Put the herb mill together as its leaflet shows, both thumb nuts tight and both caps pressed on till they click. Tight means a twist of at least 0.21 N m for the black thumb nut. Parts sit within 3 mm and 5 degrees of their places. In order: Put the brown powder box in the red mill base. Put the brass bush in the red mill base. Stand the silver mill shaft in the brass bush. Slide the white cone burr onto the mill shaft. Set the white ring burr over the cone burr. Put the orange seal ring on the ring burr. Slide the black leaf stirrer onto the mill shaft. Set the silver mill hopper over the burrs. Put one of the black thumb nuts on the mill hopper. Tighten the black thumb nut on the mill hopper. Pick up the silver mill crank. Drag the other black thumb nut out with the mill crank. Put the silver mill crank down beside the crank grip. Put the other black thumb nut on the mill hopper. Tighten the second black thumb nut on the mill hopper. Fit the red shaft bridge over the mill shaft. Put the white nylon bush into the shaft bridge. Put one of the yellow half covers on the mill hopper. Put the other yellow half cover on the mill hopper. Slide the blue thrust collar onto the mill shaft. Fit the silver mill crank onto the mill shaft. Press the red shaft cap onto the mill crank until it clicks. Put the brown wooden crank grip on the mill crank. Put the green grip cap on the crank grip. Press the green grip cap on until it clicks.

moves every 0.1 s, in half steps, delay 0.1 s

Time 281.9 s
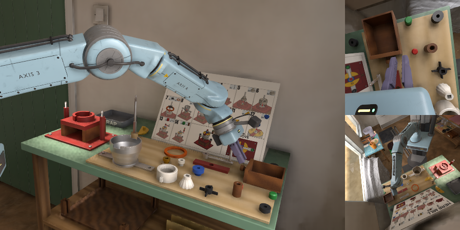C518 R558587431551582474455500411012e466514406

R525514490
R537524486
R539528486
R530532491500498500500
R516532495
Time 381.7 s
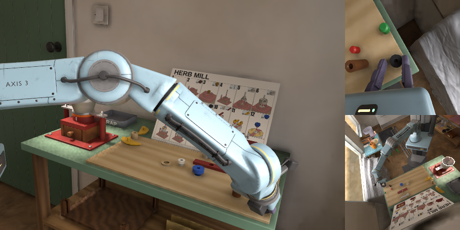C518 R569601396546577545569500428035e473525383

hold
hold
hold
hold
hold
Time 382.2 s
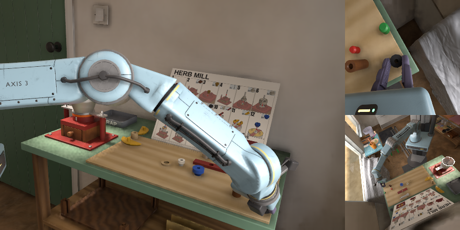C518 R569601396546577545569500428026e473525383

R498480501
R494460505500496500500
R472448523500482500500
R448450545500466500500
R426448566500452500500
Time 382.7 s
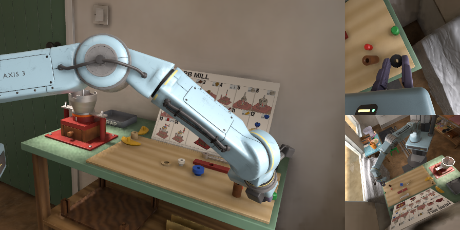C518 R565592399542576549576500435026e472518383

R411452579501442502500
R405456584500438503500
R401458584500434503500
R401462582501434502500
R401466582501436502500
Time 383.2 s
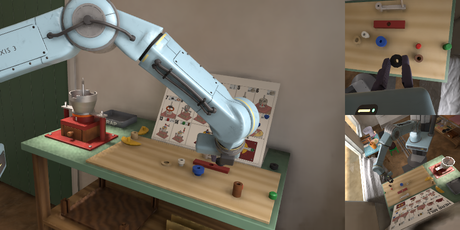C518 R540580420510577563599500485026e465500387

R401470582500436500500
R400472580498434501500
R403474578500436503500
R403476578501436502500
R403480578500436500500
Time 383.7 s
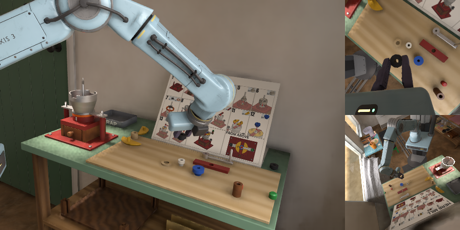C518 R514572442473577558590500543025e459492395

R405482576498436501500
R404484575498436501500
R405488574500436500500
R405492574500436500500
R406494575498436501500
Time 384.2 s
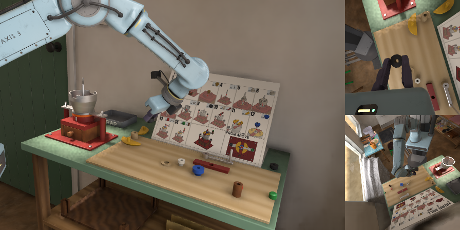C518 R487568462445577532550499587025e453489409

R410496573498438501500
R411500572501438502500
R410504570500438500500
R412506569500438500500
R424504562500446500500
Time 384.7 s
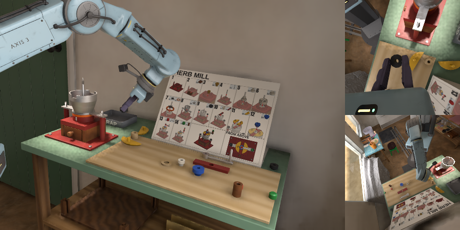C518 R462568482436577495492500600025e446493427

R437508553500454500500
R454506538500468500500
R470504524500480500500
R488502511500490500500
R495502504
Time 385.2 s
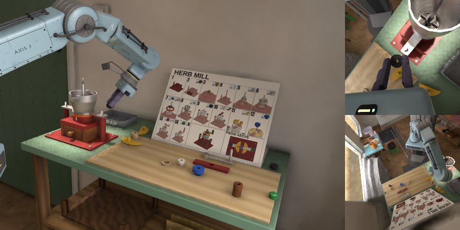C518 R449569492441577475460500592025e438499441

hold
hold
R485500503
R473502507
R467510509
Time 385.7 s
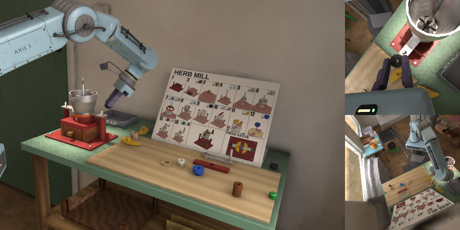C518 R447569493441577474460500591025e437499442

R471520508
R484522505
R496522501
R500518500
R500516500
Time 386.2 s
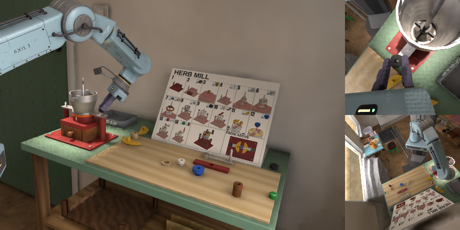C518 R442574494441577474460500591025e436499443

hold
R502504499
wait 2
R501504502500500500515
R500504503502496499508
R497504502506476488500
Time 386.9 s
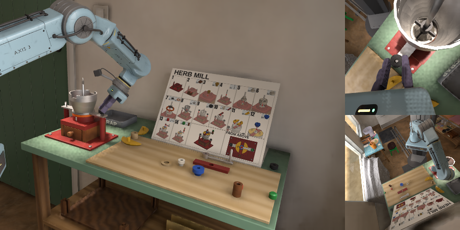C518 R442576495441577474459500591029e436500444

R494500499514454478500
R493496497520444473500
R496498495523444474500
R495498494524444475500
R496498495525444480500
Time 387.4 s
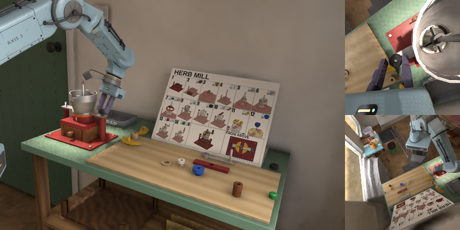C518 R441576494472591468424499565033e429491444

R498498494528442484500
R498500494529444486500
R498500494532444489500
R500502493533442494500
R500502490526436498500
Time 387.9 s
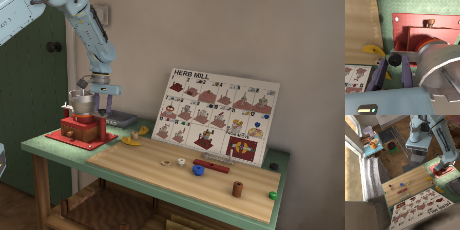C518 R440576493498599488401499515033e424478436

R500502490520426500500
R505502489511412502500
R508500487503400500500
R508500487500396500500
R509500489498394501500
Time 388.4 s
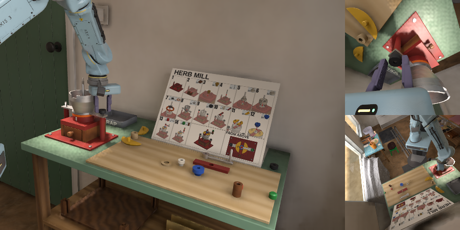C518 R441576490501600500422500438033e430475426

R514504492498396501500
R515506494500396500500
R515506497501398502500
R514506499498404501500
R508506501498440501500
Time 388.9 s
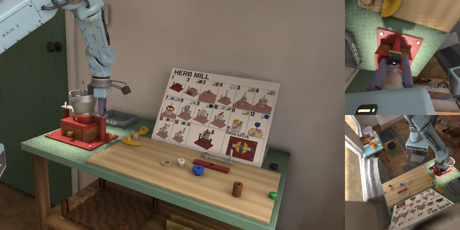C518 R444577488500600500500500400033e439479421

R503502500500478500500
hold
R500500500
R500502500500502500467
R498500504
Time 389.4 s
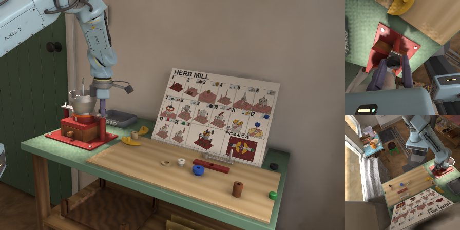C518 R445578488500600500527500404033e441481420

R493500507500504500500
R491500504500540500500
R487500499501580502500
R486500501500598500500
R485500503500604500500
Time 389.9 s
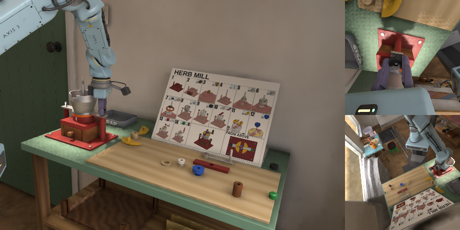C518 R444578489500600500487500401026e438479422

R486500505500604500500
R487500507500604500500e476490518
R490500510500604500500
R491500511502604499500
R494500512502604499500
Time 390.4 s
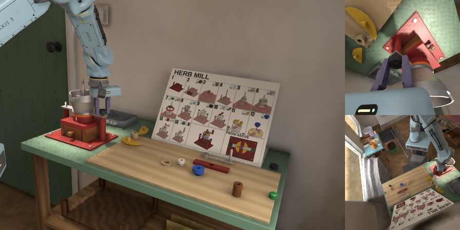C518 R441578490500600500411500455026e431476427

R495500514500604500500
R499500513500606500500
R502500513500604500500
R504500512500602500500
R505500511499602498500
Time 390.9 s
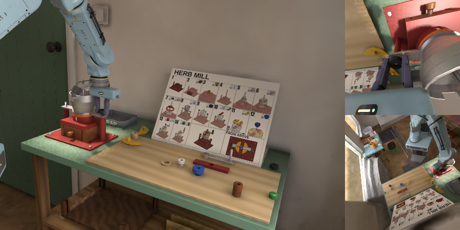C518 R441578494499600500413499550026e423474433

R509500509499602498500
R510500507500598500515
R506500505500564500507
R502500503499518498500
R494500502499464498500
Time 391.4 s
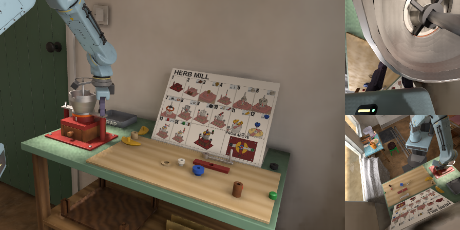C518 R442578495499600500472500596034e416474438

R489500498500420500500
R490500493500400500500
R490498490500396500500
R492498489500398500500
R495500486500398500500
